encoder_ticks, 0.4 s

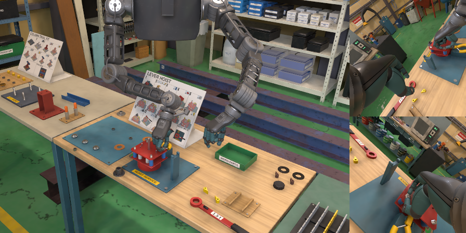R joints 23 7 -56 80 -14 -84 85, 506 -29 85, 0 1 -100, 86 -50 0, 5, tips 18 33 106, 18 60 109, 7 45 63, -10 43 56. L joints 63 25 -68 48 98 -60 -62, 667 166 215, -1 0 -100, -32 95 1, 17, tips 15 -25 125, 15 -70 125, 6 -43 74, -10 -40 66. Torso joints 604. Base. Camera 1833 -68 947, -88 6 -46, 6 100 2
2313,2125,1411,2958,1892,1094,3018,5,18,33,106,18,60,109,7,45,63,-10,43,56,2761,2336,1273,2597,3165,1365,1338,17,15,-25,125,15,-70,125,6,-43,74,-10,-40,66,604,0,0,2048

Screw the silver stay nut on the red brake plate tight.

2310,2128,1412,2961,1890,1100,3011,6,18,31,106,18,62,109,7,45,63,-10,42,56,2761,2335,1273,2597,3165,1365,1338,17,15,-25,125,15,-69,125,6,-44,74,-10,-40,66,604,0,0,2048
